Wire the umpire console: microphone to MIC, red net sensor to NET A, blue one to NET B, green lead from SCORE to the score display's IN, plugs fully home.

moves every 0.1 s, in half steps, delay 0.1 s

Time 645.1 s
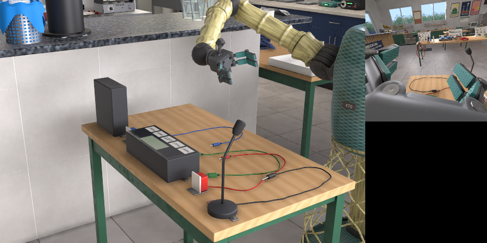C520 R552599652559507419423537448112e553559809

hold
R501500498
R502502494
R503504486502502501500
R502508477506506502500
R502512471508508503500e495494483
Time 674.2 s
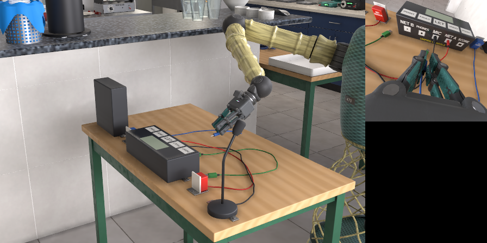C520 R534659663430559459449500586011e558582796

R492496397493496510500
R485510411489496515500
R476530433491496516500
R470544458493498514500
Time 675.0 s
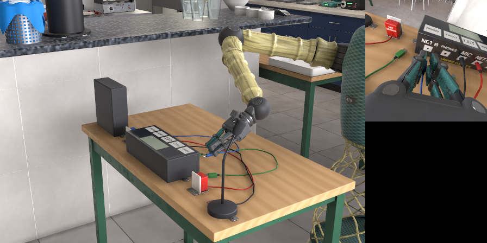C520 R526668638425548454447499585011e553594775

hold
R500500500
hold
R498500500
R486498493500498500500
R475498485
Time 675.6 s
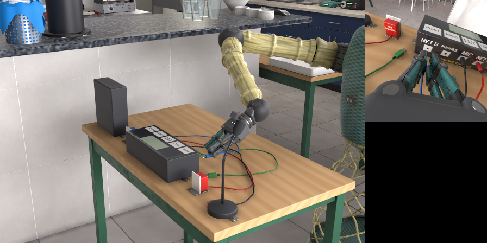C520 R525668638425547453447499585011e553594775

R475498485500498500500
R483500487
R485498489
R485498489
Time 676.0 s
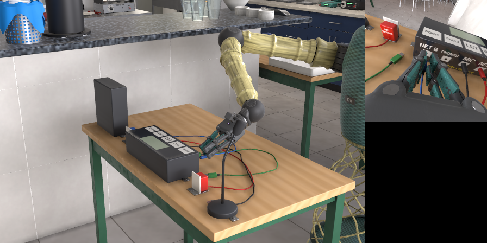C520 R520668635426547453446499584011e553594773

R485500489
R487500489
R492500494
hold
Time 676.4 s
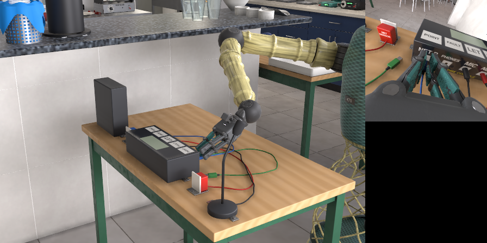C520 R517668633426547453446499584011e553594771

hold
R492498494
R487498489
R483498487
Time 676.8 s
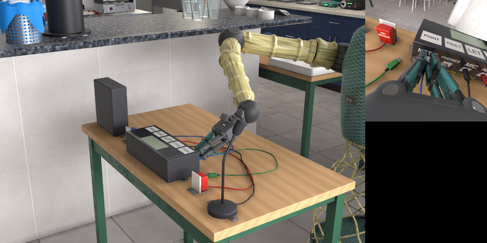C520 R516668632426548453446499584011e553594770

R483500487
R483500489498498502500
hold
R490498493
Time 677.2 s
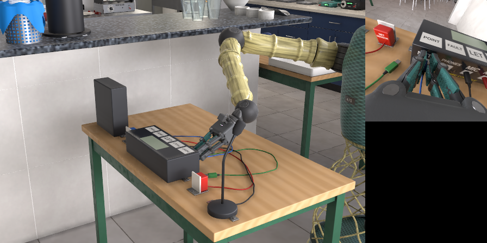C520 R515668631427549453446499584011e553594770

hold
R492498494
R496498496
R500498498
hold
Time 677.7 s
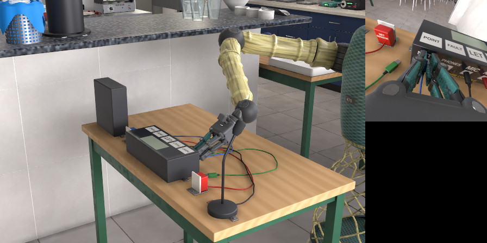C520 R515668631426548453446499584011e553594770

R500498498
R500498500
hold
R500498500500500500535
hold
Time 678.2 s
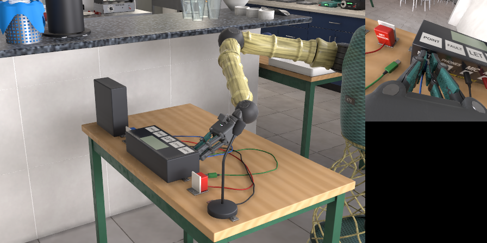C520 R515668631426548452445499584011e553594770

hold
hold
hold
hold
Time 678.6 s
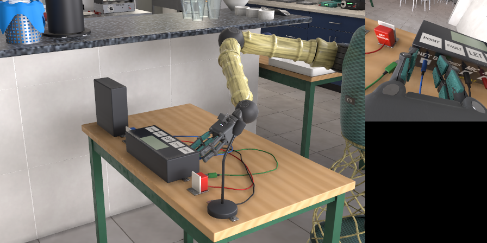C520 R515668631426548452446499584046e553594770

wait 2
R510478505
R519454513
R533438526500506498500
R538442540502514492500
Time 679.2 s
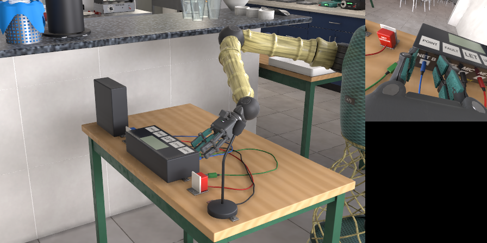C520 R518661633426548453446499584046e554589774

R537466552505524490500
R533492562504532492500
R530506566502536498500
R526510564500536506500
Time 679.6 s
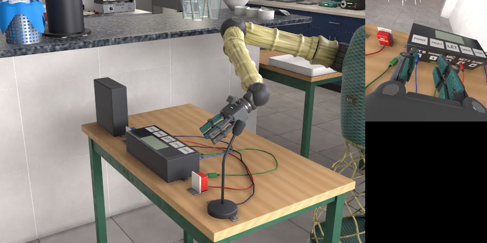C520 R525655645421552468462500593046e555583776

R513522559497532512500
R497536548497526516500
R480546527497516514500
R474544507
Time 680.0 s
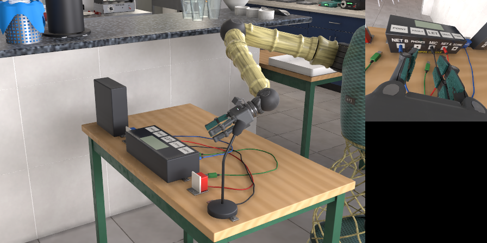C520 R527661657412544484482500598046e554588774

R484526499500502504500
R496508500
hold
R500500500
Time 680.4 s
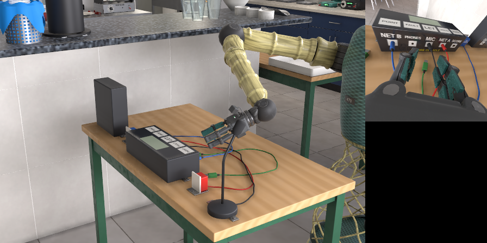C520 R524665657410542485483500599046e553590773

R498504500500500500482
R484516501
R470530502
R468536502
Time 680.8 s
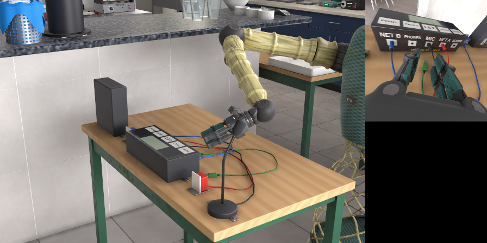C520 R522667657410542485484500599027e553591773

R474536503
R482532501
R488526501
R494516500
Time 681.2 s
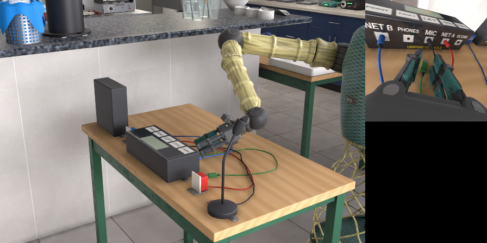C520 R516675658410542485484500599028e552597773

hold
R500502500
hold
R500502500500500498472
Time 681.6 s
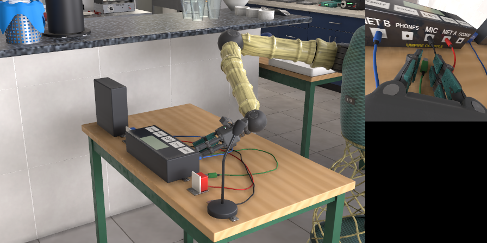C520 R516676658410542485484500599028e552597773

hold
hold
R502500498500500500500
hold
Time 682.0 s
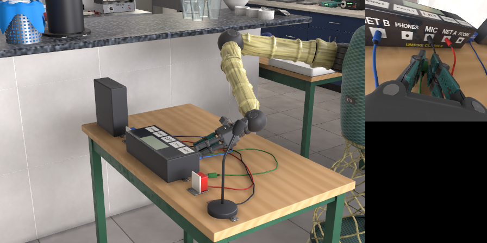C520 R516676658411542485484500599015e552597773

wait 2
R500500500
R500496500
R498476504
R495452510
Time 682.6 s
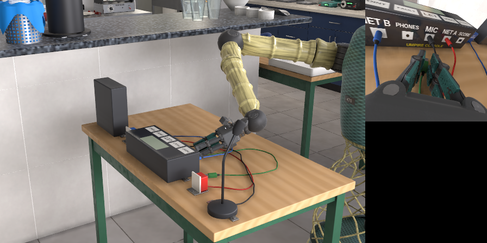C520 R516676658411542485484500599015e552597773

R491428522500498498500
R484418533502494494500
R477438551505486484500
R472466567505478480500
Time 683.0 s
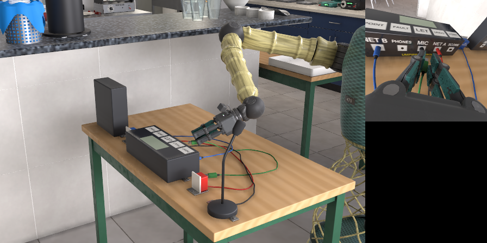C520 R513661663413546483480499598015e555586787

R463484582503472484500
R461492588500468492500
R459494588498466502500
R459500580493468512500
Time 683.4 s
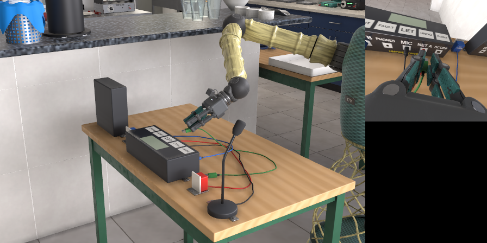C520 R505657681422553467460500592015e563585816

R459520554491476516500
R459544524493486514500
R462552500495494510500
R472544490498498508500
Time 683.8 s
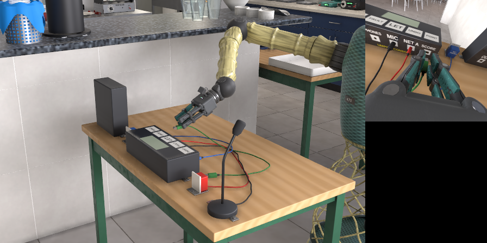C520 R496663690424544453447500585015e565595827

R486526491
hold
hold
R502500496
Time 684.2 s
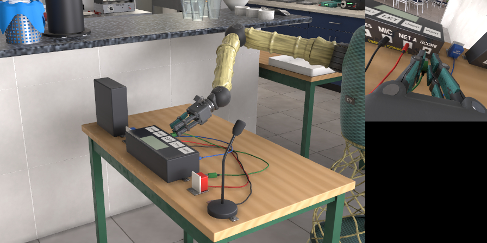C520 R493668689423542452447499585015e564598826

R500500494
R487500489500498500500
R477500483
R475502483500498500500
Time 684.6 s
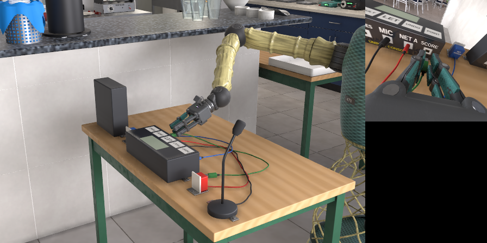C520 R491668687423542451446499584015e563598823

R481502485500498500500
R483500489
R485498489
R485500489
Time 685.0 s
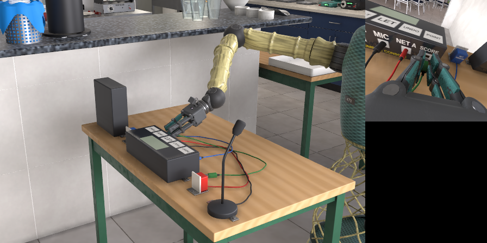C520 R487668684424542451445500584015e562598820

R484500491
R490498493
hold
hold
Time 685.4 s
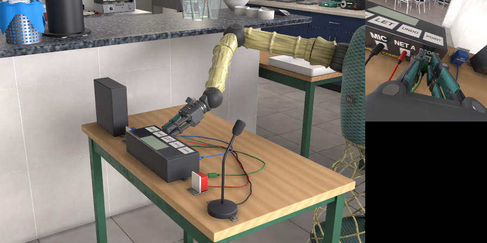C520 R486668683425543451445500584015e561597819

R492498498496500502500
R494498498494500500500
R492498496
R490498493
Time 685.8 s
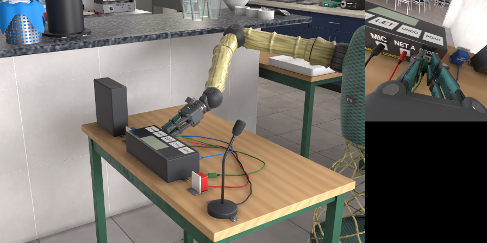C520 R486668683425543450445502583015e562598819

hold
hold
R492498494502500506500
R494498494506500508500
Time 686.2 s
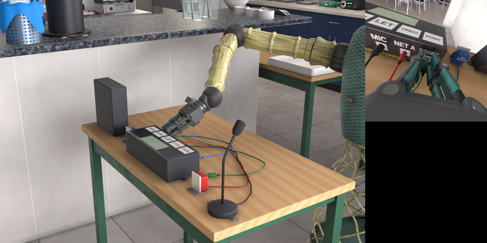C520 R486668683425543450445502583015e561598819

hold
R490498491502500504500
R490500493500500504500
hold
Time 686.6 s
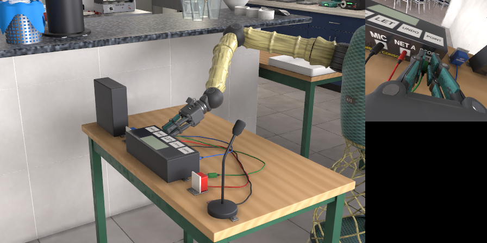C520 R486668683424544452445497583015e561597818

R490500493
hold
hold
R490498495492500500500
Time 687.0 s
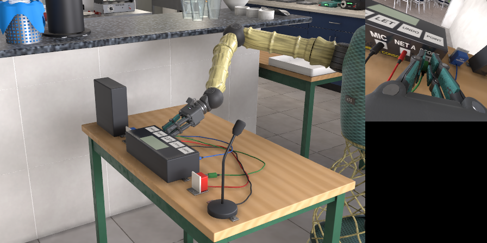C520 R486668683424543451445497583015e561597818

R492498498488500495500
R490498497488500497500
R490498495
R488498493496502502500
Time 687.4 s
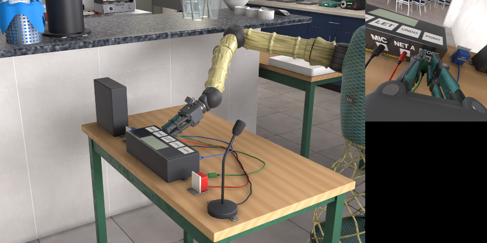C520 R486668684426542448445504583015e562599821

hold
hold
R492498494504500506500
R494498494507500510500
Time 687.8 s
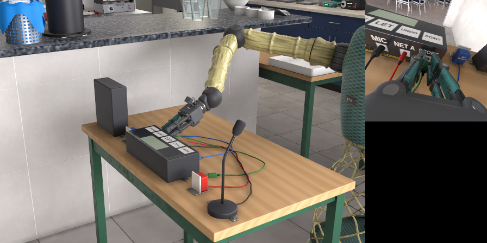C520 R486668683426543449445503583015e562598820

R496498494509500511500
R496498496510500509500
R492498494506500506500
R490500493
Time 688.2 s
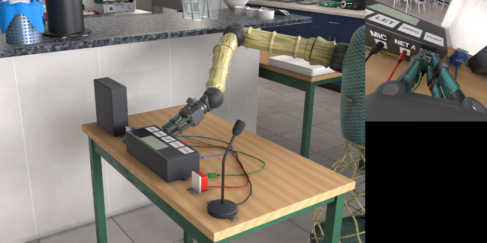C520 R486668683423543452445495583015e561596818

hold
hold
R490500495494502500500
R490498497488502495500
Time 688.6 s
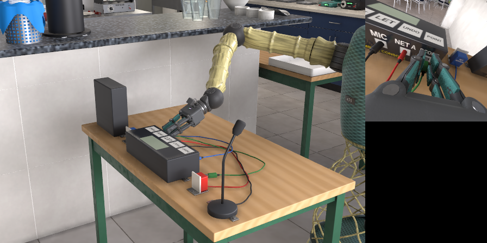C520 R486668683424543452445496583015e561597818

R492498500484500495500
R492498500486500495500
R490498497490502497500
R490498493
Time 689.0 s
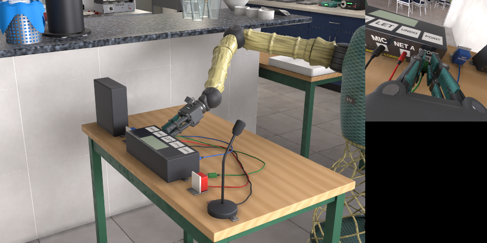C520 R485668684426543448445507583015e562600821

hold
R488498495498500502500
hold
R490498493
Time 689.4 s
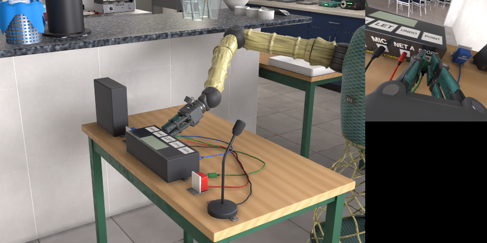C520 R485668684427543447445508583015e562600821

R490498491500502504500
R492498492506502508500
R494498492511500511500
R496498492513500513500
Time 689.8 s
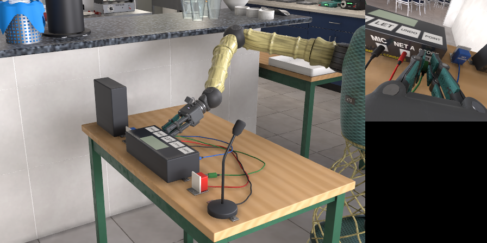C520 R486668683425543450445501584015e562598819

R496500492513500513500
R492500494509500511500
R490500493
hold
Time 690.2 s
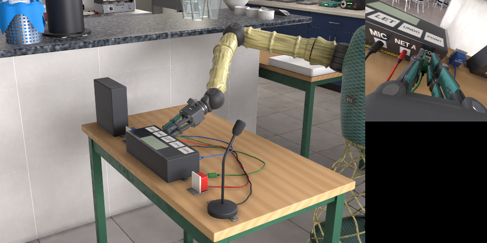C520 R486668683423542453445492583015e561596817

R490500491500500502500
hold
hold
R494500498
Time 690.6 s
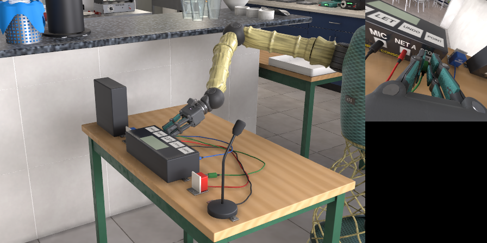C520 R486668683423543454445492583015e561596816

R500500502
R506500506
R510500509
R510498509
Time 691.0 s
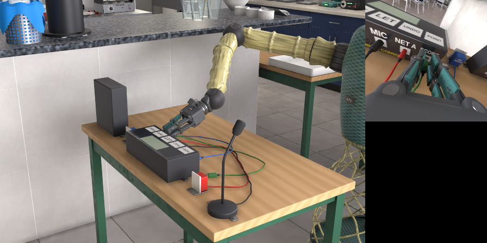C520 R487668684422542453445492583015e561597818

hold
R500500502
hold
hold
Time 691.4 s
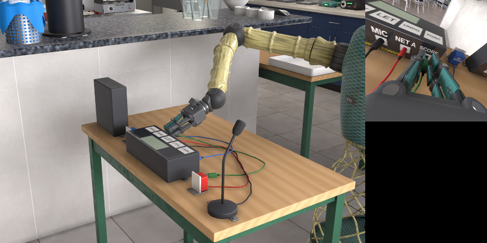C520 R487668685422542453445492583015e562597819

R502500500494500498500
R500502498490500493500
R496502496490500493500
R492500492
